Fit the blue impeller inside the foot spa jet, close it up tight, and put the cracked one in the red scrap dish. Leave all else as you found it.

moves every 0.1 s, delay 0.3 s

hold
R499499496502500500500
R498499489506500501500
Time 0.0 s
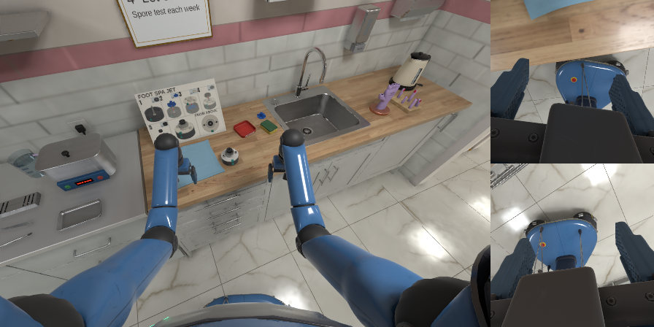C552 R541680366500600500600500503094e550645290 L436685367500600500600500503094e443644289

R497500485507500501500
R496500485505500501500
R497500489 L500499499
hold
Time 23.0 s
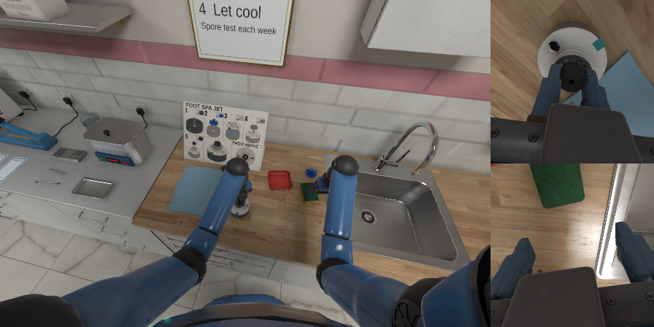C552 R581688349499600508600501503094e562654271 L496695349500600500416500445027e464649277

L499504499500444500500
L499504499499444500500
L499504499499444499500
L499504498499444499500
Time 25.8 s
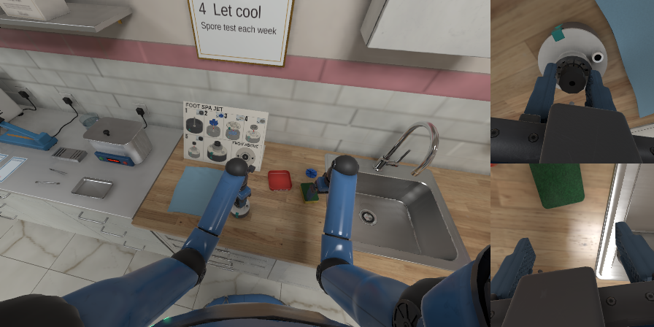C552 R581688349499600508600501503094e562654271 L496695348500600500439500579036e463649276

L500500500501556500500
L500500500501555500500
L500500499500555500500
L500500500500555500500
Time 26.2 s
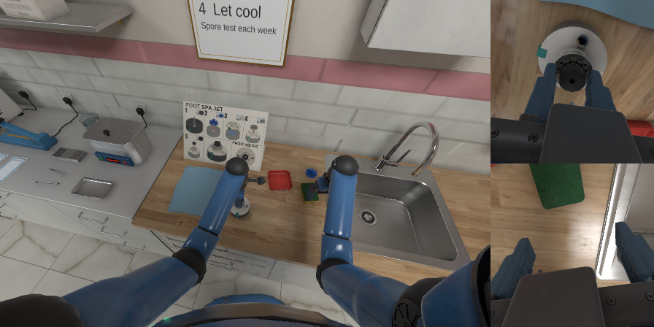C552 R581688349499600508600501503094e562654270 L496695348500600500518500598036e463649276

L500500500500555500500
L500499500500556501500
L500499500500556501500
L500500500500555500500
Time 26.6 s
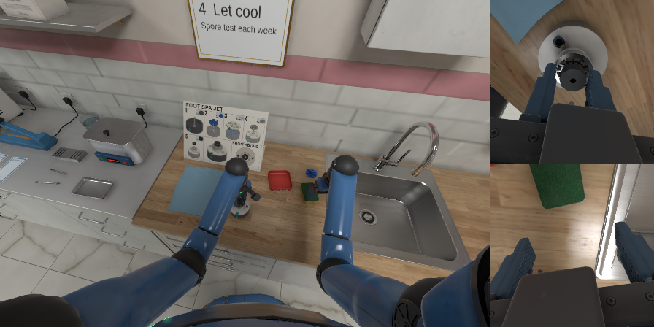C552 R581688349499600508600501503094e562654271 L496695348501600500585499552036e463649276

L500500499500555500500
L500500499500555500500
L500500500500556500500
L500500500501556500500
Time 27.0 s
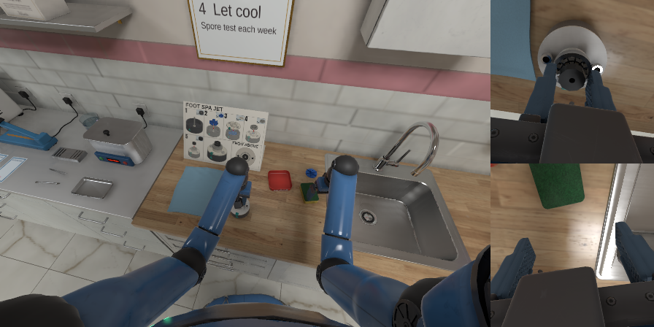C552 R581688349499600508600501503094e562654271 L496695348500600500596500471036e464649277

L500499500501555500500
L500500500500555500500
L500500500500555500500
L500500500500555500500
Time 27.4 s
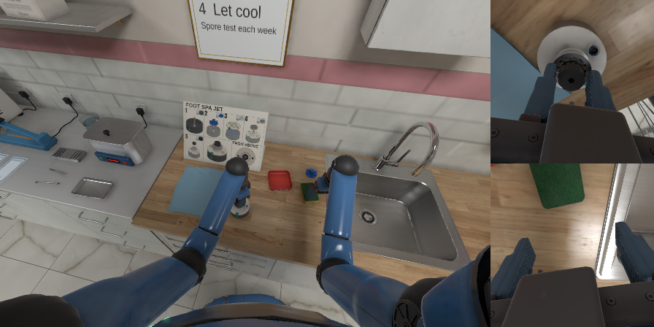C552 R581688349499600508600501503094e562654271 L496695348500600500541500409036e463649276

L500499500500556500500
L500499500501556500500
L500500500501555500500
L500500499500555500500
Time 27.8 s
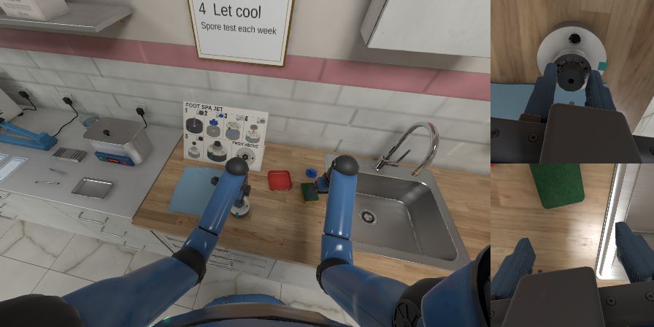C552 R581688349499600508600501503094e562654271 L496695348501600500460500408036e463649277

L500500499500551500464
L500500500501532500500
L500500500501511500500
hold
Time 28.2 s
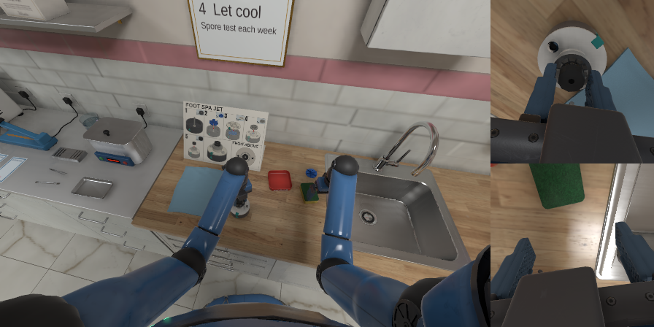C552 R581688349499600508600501503094e562654271 L496695348501600500405500470036e464649277

hold
hold
hold
hold
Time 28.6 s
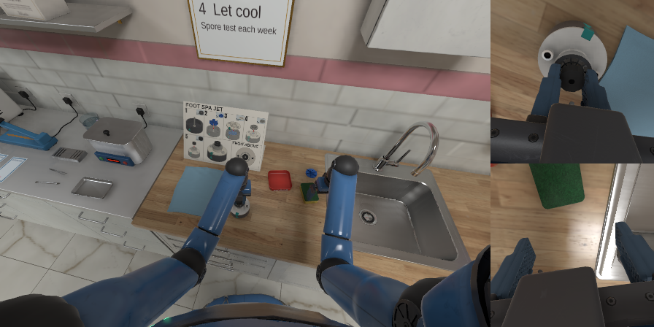C552 R581688349499600508600501503094e562654271 L496695348501600500400501498027e463649276

L500502499500477500500
L500504499499453500500
L499504499499445500500
L499504499499444500500
L499504499499444500500
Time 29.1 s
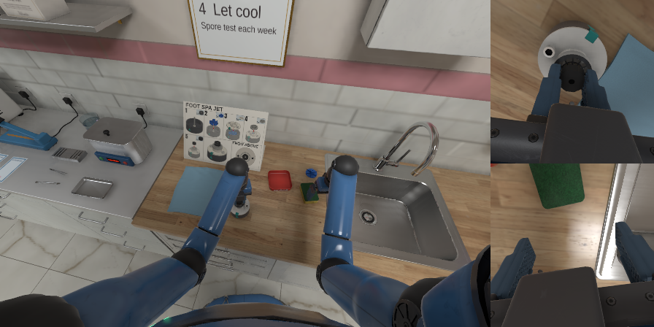C552 R581688349499600508600501503094e562654271 L496695349500600501403500474027e463649276

L499504499499444500500
L499504499499444499500
L499504498499444499500
L499504498499444500500
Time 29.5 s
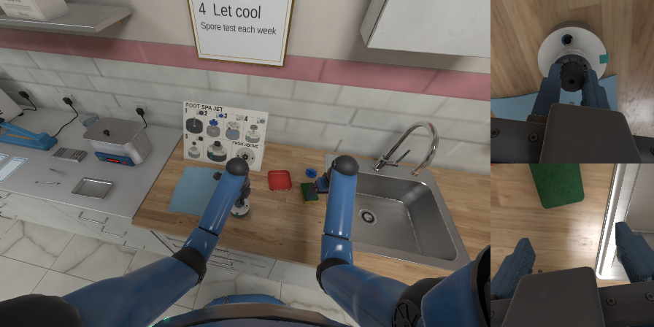C552 R581688349499600508600501503094e562654271 L496695349500600501455501411027e463649277

L499504498499444500500
L499504498499444499500
L499504498499443499500
L499504498499444499500
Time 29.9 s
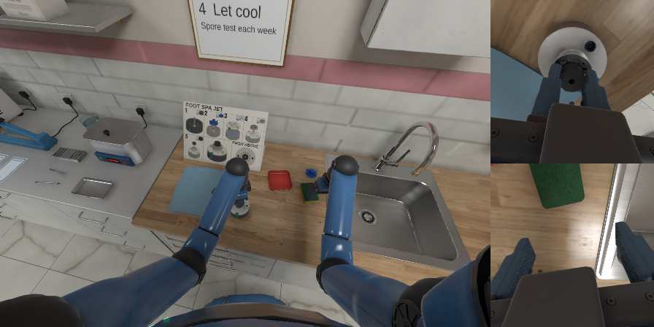C552 R581688349499600508600501503094e562654271 L496695349500600501536501407027e464649277

L500504498499444499500
L500504498499444499500
L500504498499444499500
L500504498499444499500
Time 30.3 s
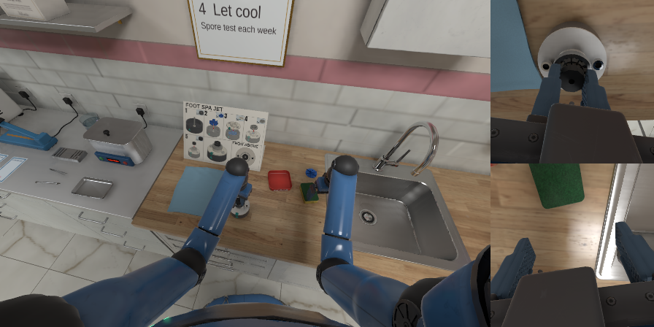C552 R581688349499600508600501503094e562654271 L496695349500600501594500466027e463649276

L500504498499444499500
L500504498499444499500
L500504498500444499500
L500504499500444499500
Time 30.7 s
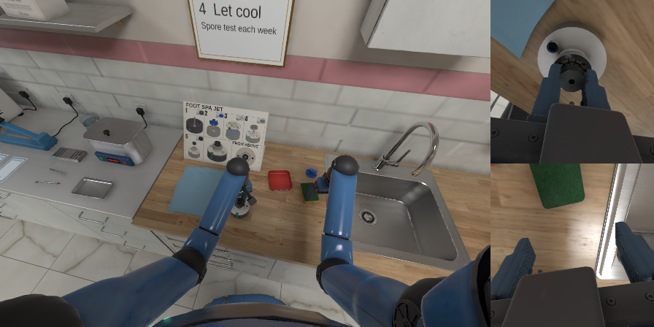C552 R581688349499600508600501503094e562654271 L496695349499600501588500548027e464649277

L500504499500444499500
L500504499500444499500
L500504499500444499500
L500503499500444499500
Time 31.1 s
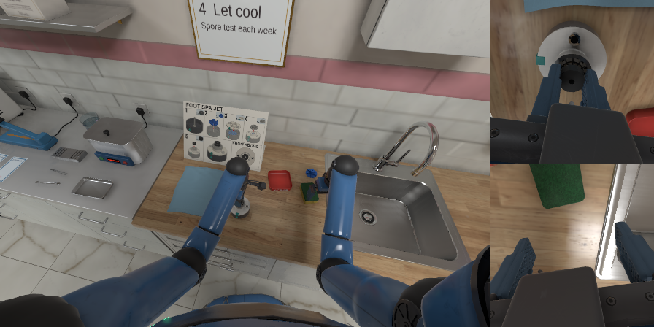C552 R581688349499600508600501503094e562654271 L496695349500600500522500597027e464649277

L500502500500448499510
L500501500500467500509
L500501500500488500500
hold
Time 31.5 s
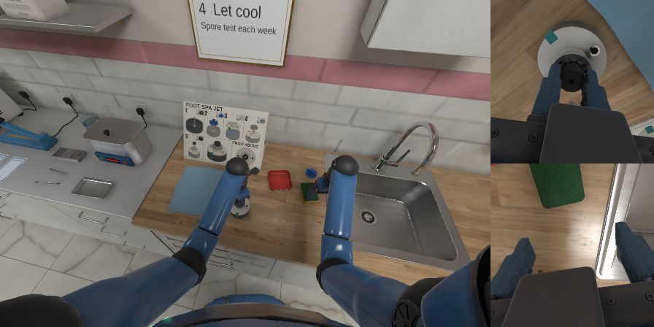C552 R581688349499600508600501503094e562654271 L496695348500600500443500582027e464649277

L500501500
hold
L500500499500504500500
L500499499500524500500
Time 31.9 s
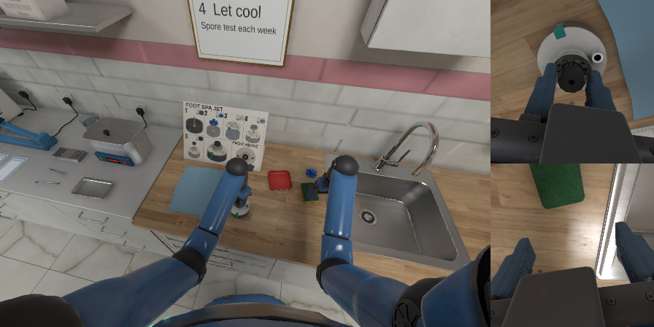C552 R581688349499600508600501503094e562654270 L496695348500600500428500569036e464649276

L500498500500545500500
L500498500500554500500
L500499500500556500500
L500500500500556500500
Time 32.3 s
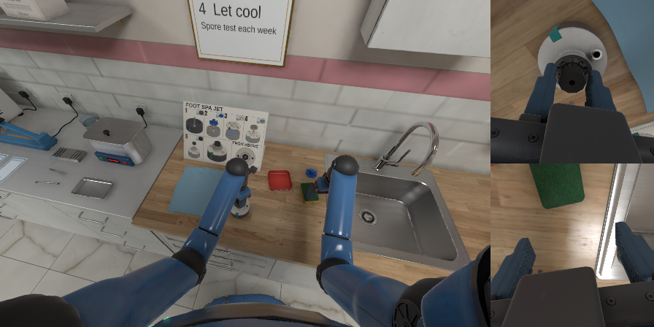C552 R581688349499600508600501503094e562654271 L496695348500600500448500585036e463649276

L500500500500556500500
L500499500500556500500
L500499500500556500500
L500500500500556500500
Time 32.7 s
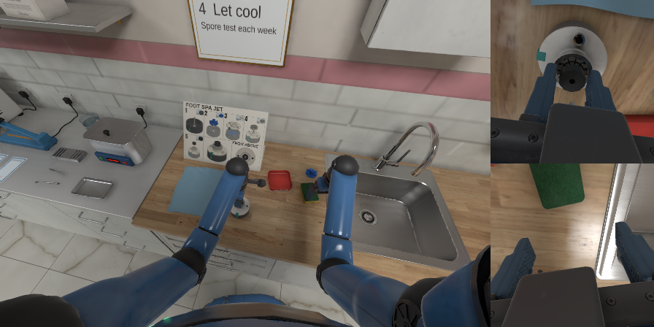C552 R581688349499600508600501503094e562654271 L496695348500600500529500596036e464649276

L500500500500556500500
L500500500500556500500
L500500499500556500500
L500500499500556500500
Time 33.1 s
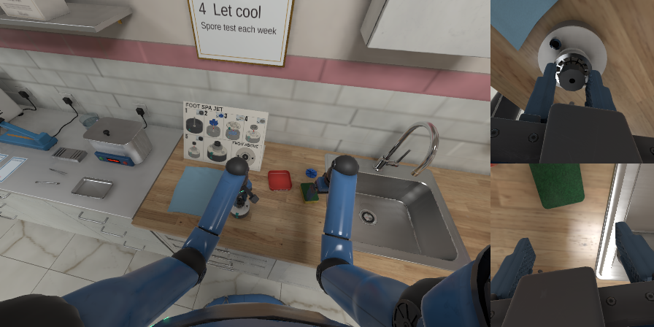C552 R581688349499600508600501503094e562654271 L496695348500600500591500541036e464649277

L500500500500556500500
L500499500501556500500
L500499500501556500500
L500500500500556500500
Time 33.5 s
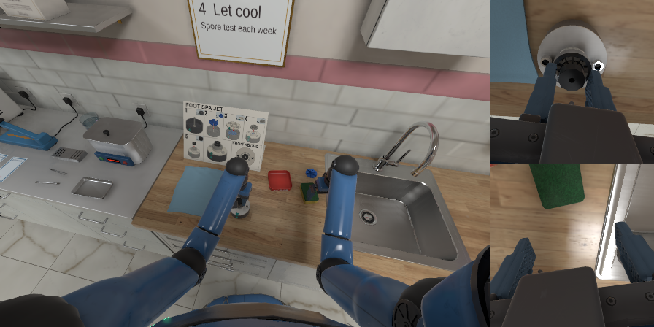C552 R581688349499600508600501503094e562654271 L496695348500600500591500458036e464649276

L500500500500556500500
L500500500500556500500
L500500499500556500500
L500500499501557500500
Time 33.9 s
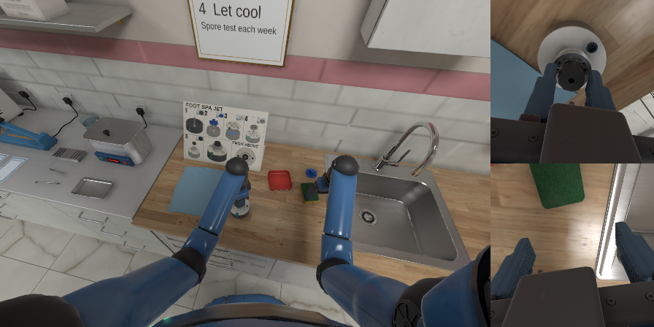C552 R581688349499600508600501503094e562654271 L496695348501600500527500404036e463649276

L499500500501553500464
L499499500500532501500
L500499500500511500500
hold
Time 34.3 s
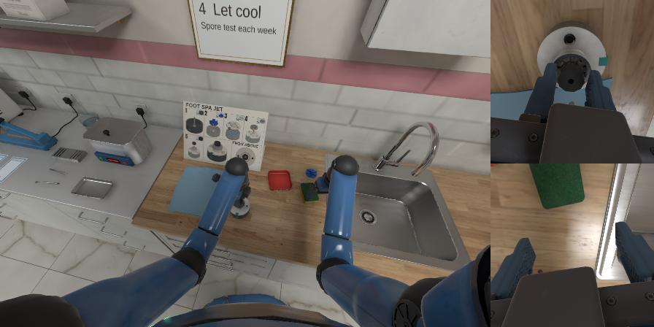C552 R581688349499600508600501503094e562654270 L496695348501600500445500416036e463649276

hold
hold
hold
hold
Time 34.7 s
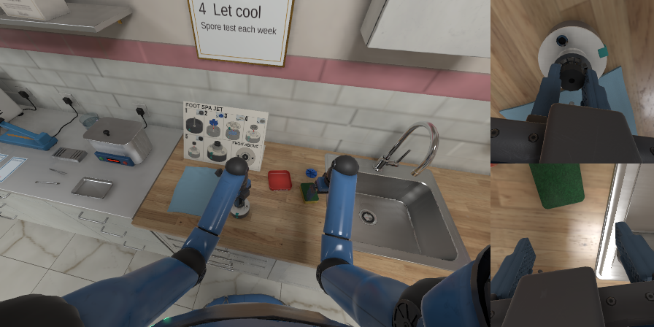C552 R581688349499600508600501503094e562654271 L496694348501600500430500428027e463649276

L500503499500477500500
L500505499500454500500
L500505498500447500500
L500505498499446500500
L500505499499446500500
L500505499499446500500
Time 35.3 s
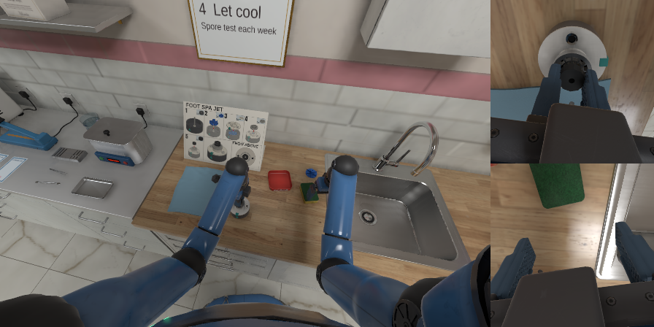C552 R581688349499600509600501503094e562654271 L496695349501600500467501405027e464649277

L500505499499446500500
L500505499499446500500
L500505499499446499500
L500505499499446499500
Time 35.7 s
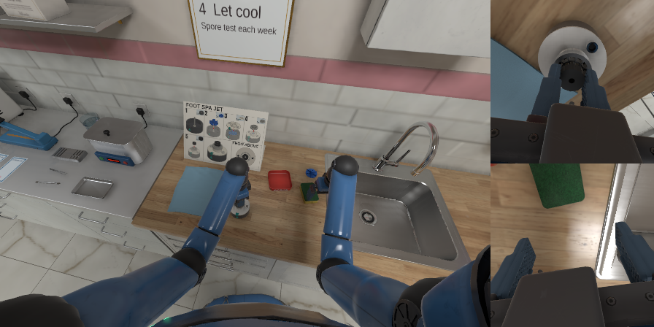C552 R581688349499600508600501503094e562654271 L496694349500600501547500411027e464649277

L500505499499446499500
L500505499500446499500
L500505499500446499500
L500505499499446499500
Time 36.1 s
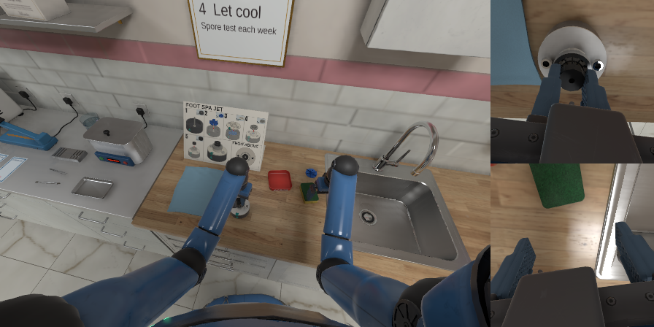C552 R581688349499600508600501503094e562654271 L496694349500600500596500473027e464649277

L500505499499446499500
L500505499500445499500
L500505499500445499500
L500505499500446499500
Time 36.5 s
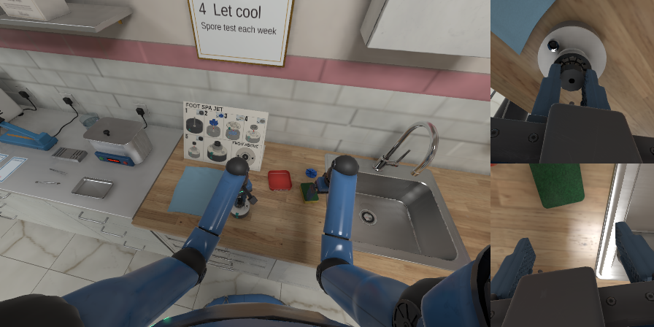C552 R581688349499600508600501503094e562654271 L496694349500600500586500552027e464649277

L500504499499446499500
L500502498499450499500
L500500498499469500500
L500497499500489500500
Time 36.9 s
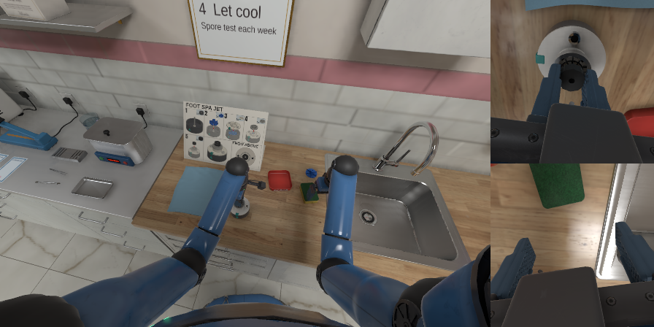C552 R581688349499600508600501503094e562654271 L496694349500600501520499598027e464649277

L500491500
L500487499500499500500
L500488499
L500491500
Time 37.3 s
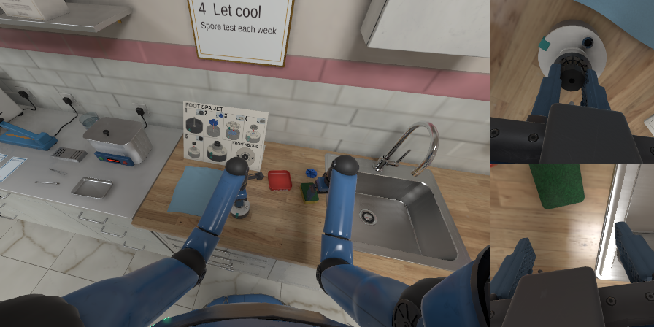C552 R581688349499600508600501503094e562654270 L496693348500600500483500599027e463649276

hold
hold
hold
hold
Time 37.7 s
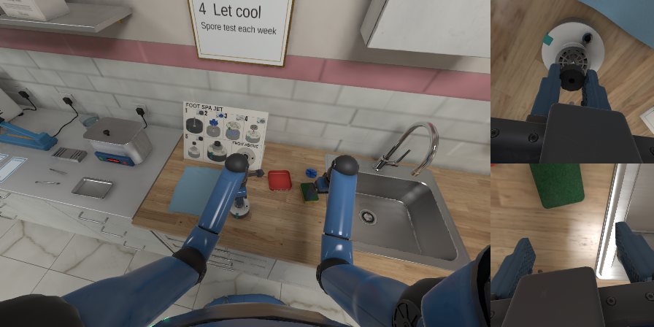C552 R581688349499600508600501503094e562654271 L496689348500600500482500598028e464649277

L497501488
L493504475
L489507463
L487510455
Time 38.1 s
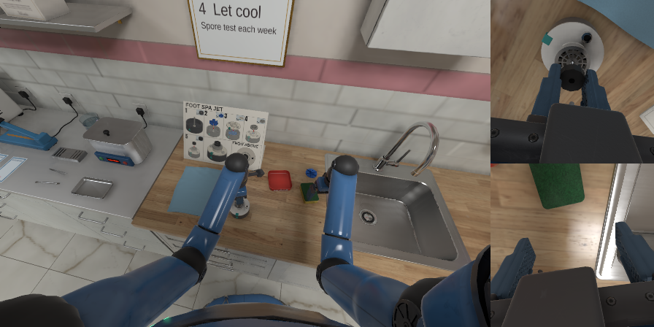C552 R581688349499600508600501503094e562654270 L496689347500600500482500598027e464649277

L488520456
L490529463
L493534477
L497534491
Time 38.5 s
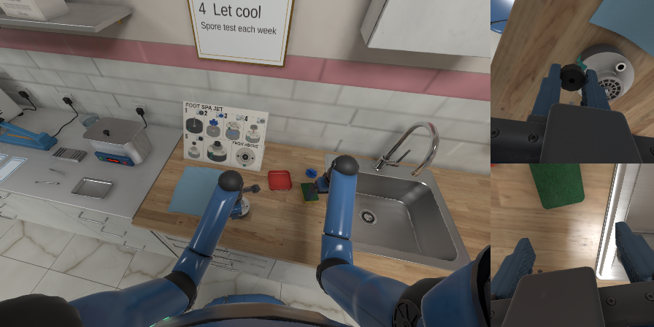C552 R581688349499600508600501503094e562654271 L491693331500600501482500598027e458655263

L500527498
L501519500
L500510500
L500504500500500500517
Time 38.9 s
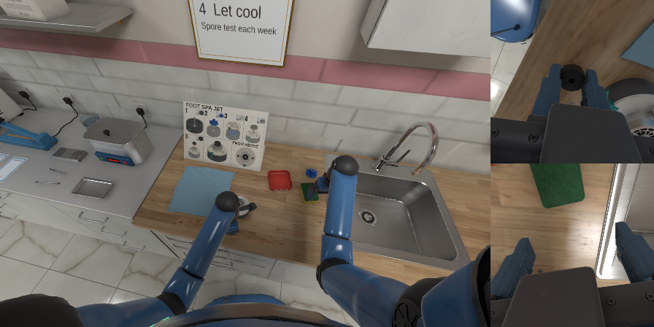C552 R581688349499600508600501503094e562654271 L488707322500600500482500598027e453658252

hold
hold
hold
L500500500
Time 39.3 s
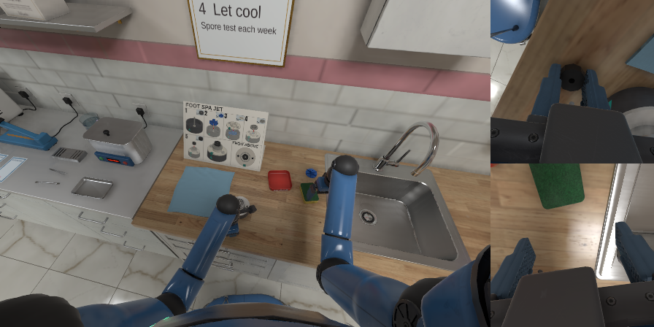C552 R581688349499600508600501503094e562654271 L489711323500600500482500598027e453658251

hold
hold
hold
L500488499500500500518
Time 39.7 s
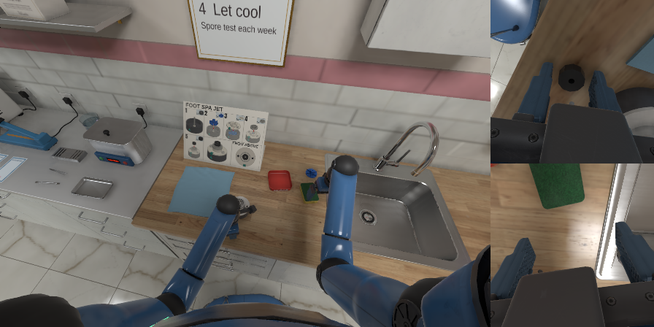C552 R581688349499600508600501503094e562654270 L489711322500600500482500598044e453658251

L500476500
L501468504
L502465510500499500500
L506469522
L510477534500498500500
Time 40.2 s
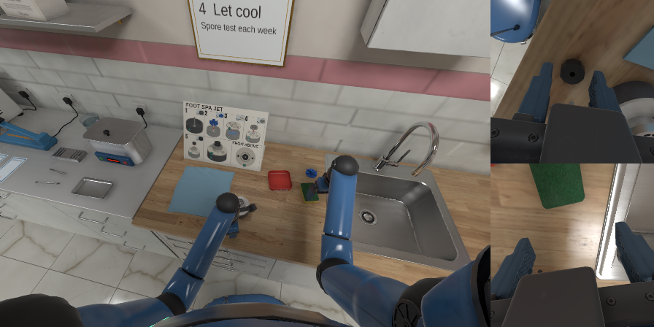C552 R581688349499600508600501503094e562654271 L489706322500600500482500598044e453658252

L512486542
L512494544500499500500
L510498536500499500500
L507498524
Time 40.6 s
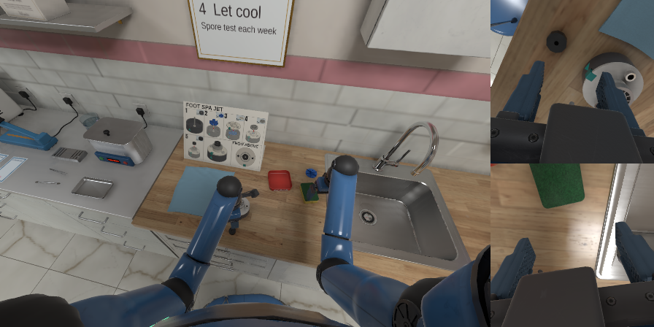C552 R581688349499600508600501503094e562654271 L491693332501600500480500598062e458655262

L503499512
hold
hold
hold
